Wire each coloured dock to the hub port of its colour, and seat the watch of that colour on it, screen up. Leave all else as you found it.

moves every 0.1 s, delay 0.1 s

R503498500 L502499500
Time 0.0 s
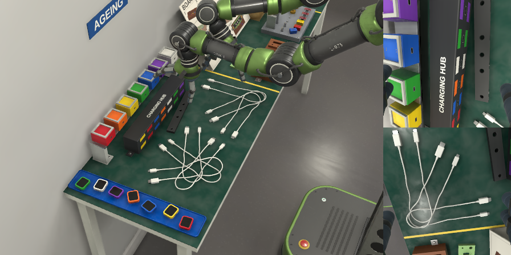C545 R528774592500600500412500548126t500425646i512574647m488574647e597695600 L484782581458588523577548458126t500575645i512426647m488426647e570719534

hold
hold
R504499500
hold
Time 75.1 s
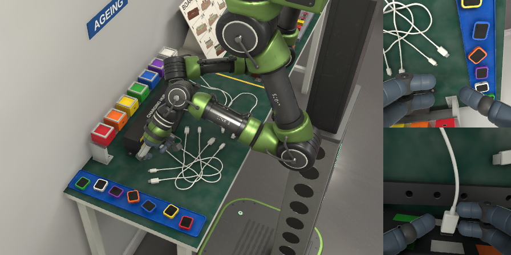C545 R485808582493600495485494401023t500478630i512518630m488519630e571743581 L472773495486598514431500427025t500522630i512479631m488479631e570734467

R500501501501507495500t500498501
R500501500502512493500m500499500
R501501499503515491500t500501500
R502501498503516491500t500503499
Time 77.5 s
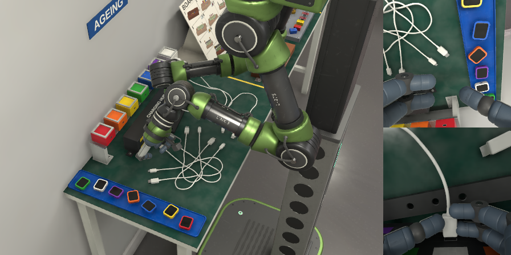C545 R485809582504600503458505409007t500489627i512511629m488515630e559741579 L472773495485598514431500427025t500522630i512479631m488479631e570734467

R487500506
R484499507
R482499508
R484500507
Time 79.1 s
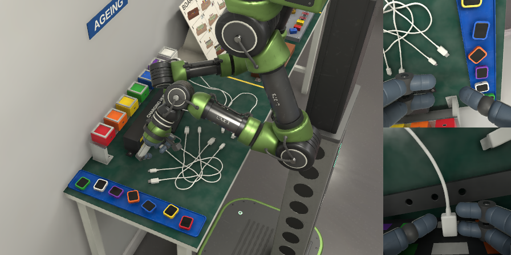C545 R484809582503600504458505410023t500479630i512520631m488518631e559741579 L472773495486598514431500427025t500522630i512479631m488479631e570734467

Ri500499500
R502492500500499501500t500499499i500500499m500505500
R506479498500497504500
R516470493500491504500
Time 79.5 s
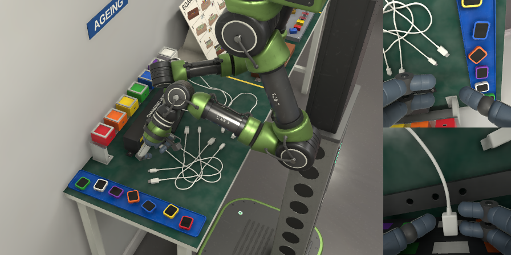C545 R484807582501600504459504409025t500479629i512520631m488522631e561741579 L471773495486598514431500427025t500522630i512479631m488479631e570734467

R531469486500482501500m500501500
R545477480501472498500m500498500
R553489476502464497500
R555499475502459497500
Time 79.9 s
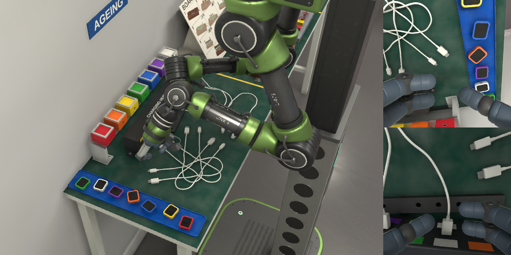C545 R496799576500600505484505401026t500478629i512521630m488522631e576744581 L472773495486598514431500427025t500522630i512479631m488479631e570734467

R553504476501457498500
R551505478500456499500
R549506479500456500500
R549506478500456501500
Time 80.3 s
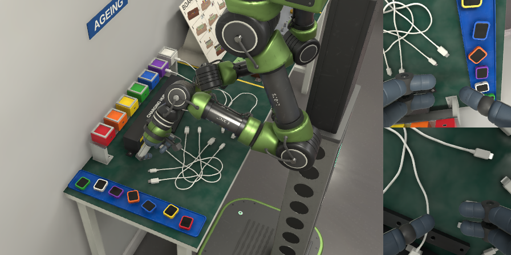C545 R513800568499600506534506406026t500478629i512521630m488521631e595742591 L472773495486598514431500427025t500522630i512479631m488479631e570734467

R550506478500456501500
R551507477500457500500
R551509477499459500500
R545514479499466500500
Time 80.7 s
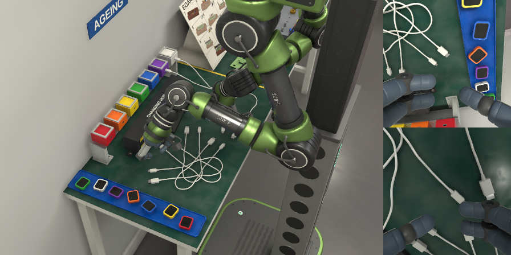C545 R532803560495600505578507438026t500478629i512521630m488521631e604737608 L472773495486598514431500427025t500522630i512479631m488479631e570734467

R535521485499475500500
R522522490499485500500
R511516495
hold
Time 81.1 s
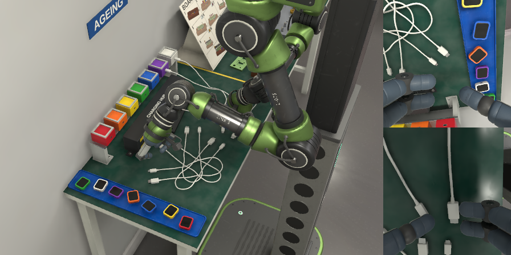C545 R539809557493600504588507453026t500478629i512521630m488521631e602734618 L472773496486598514431500427025t500522630i512479631m488479631e570734467

hold
hold
hold
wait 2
R499500499
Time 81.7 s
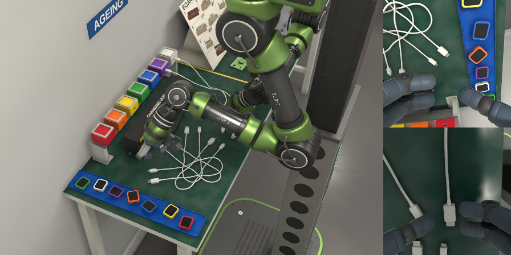C545 R539809557494600503588507453026t500478629i512521630m488521631e602734618 L472773495486598514431500427025t500522630i512479631m488479631e570734467

hold
hold
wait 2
R500508499500501500500
R500515499500502500500
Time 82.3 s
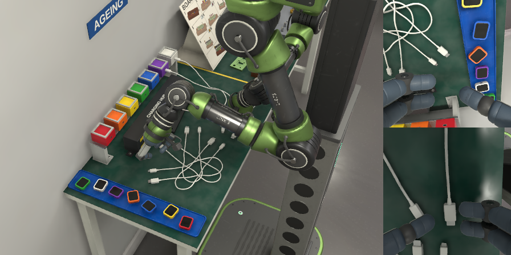C545 R539810556494600503588507453026t500478629i512521630m488521631e602734617 L472773495486598514431500427025t500522630i512479631m488479631e570734467

R500519498
R500518499
R500513499
R500509500
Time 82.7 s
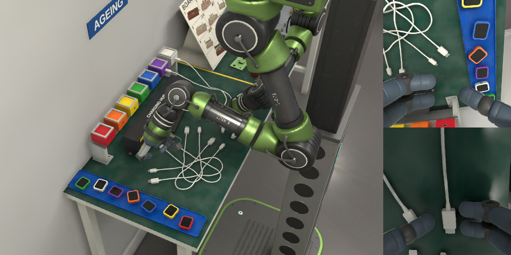C545 R539816556494600503587507452026t500478629i512521630m488521631e600735616 L472773495486598514431500427025t500522630i512479631m488479631e570734467

hold
R501502500
Rt500504500i500496500m500496500
hold
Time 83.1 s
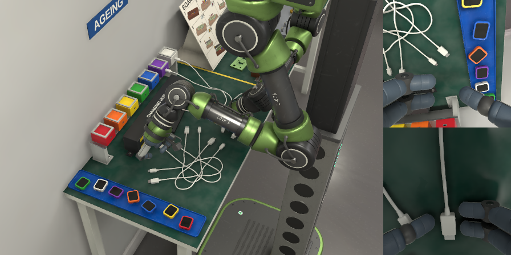C545 R539817556494600503587507452025t500478629i512520630m488520630e600735615 L472773495485598514431500427025t500522630i512479631m488479631e570734467

Rt500505501i500496501m500496501
Rt500505501i500496501m500496501
Rt500505500i500496501m500496501
Rt500505499i500495500m500495500
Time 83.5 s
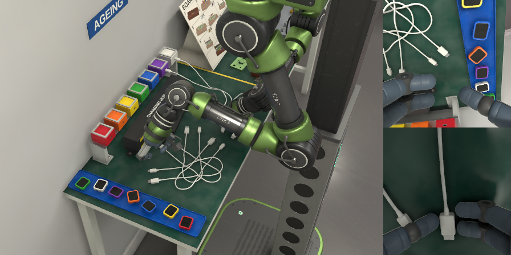C545 R539817556494600503587507452015t500484630i512516631m488516631e600735616 L472773495485598514431500427025t500522630i512479631m488479631e570734467

Rt500506500i500495500m500495500
Rt500501500i500495500m500499500
Rt500499500i500495500
Rt500501499i500500499m500499499
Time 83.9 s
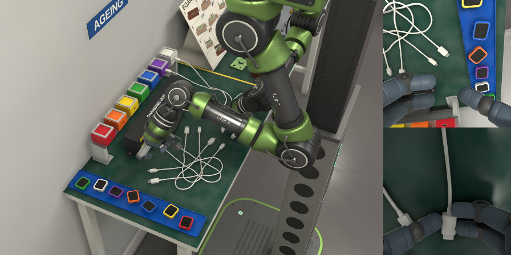C545 R539817556494600503587507452010t500486630i512512631m488515631e600735616 L472773495486598514431500427025t500522630i512479631m488479631e570734467

Rt500504498i500499499m500497499
Rt500505498i500498499
Ri500498499
hold
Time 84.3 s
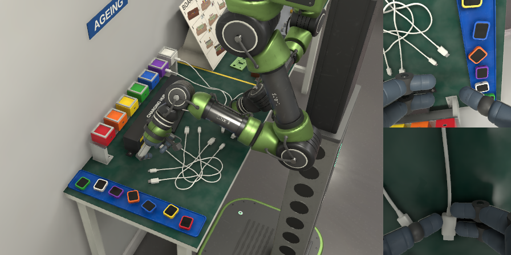C545 R539817556494600503587507452009t500487629i512512630m488515630e600735616 L472773495486598514431500427025t500522630i512479631m488479631e570734467

hold
R500497500t500505498i500497499m500496499
R500491500
R500480500500501500500t500505497
R497471502500504500500m500495498
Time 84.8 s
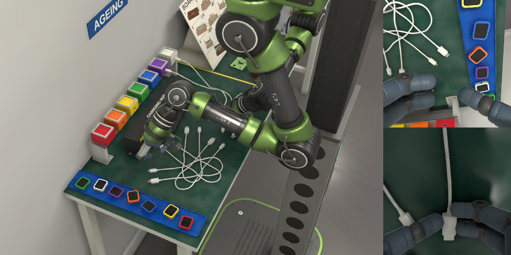C545 R539814556494600503587507452009t500488629i512512631m488516631e601735616 L472773495486598514431500427025t500522630i512479631m488479631e570734467

R489464509500511499500
R477461519500520499500
R464464529500530499500
R455469537500538500500
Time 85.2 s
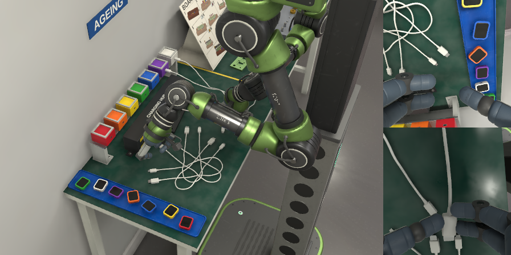C545 R533802561496600503577506436008t500488628i512512631m488516631e606736611 L472773496486598514431500427025t500522630i512479631m488479631e570734467

R450474541500543500500
R448477542500545500500
R448478542500546500500
R448481542500546500500
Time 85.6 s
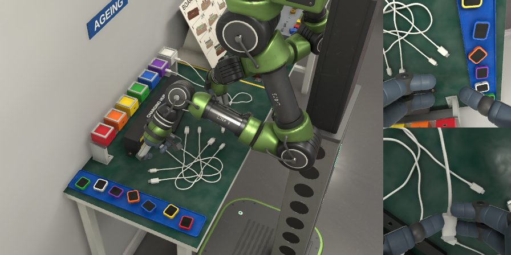C545 R516794574498600504536504407008t500488628i512512631m488516631e602741593 L472773495485598514431500427025t500522630i512479631m488479631e570734467

R449491542500545500500
R451505539500543500500
R462524529501538500500
R475539518501532500500
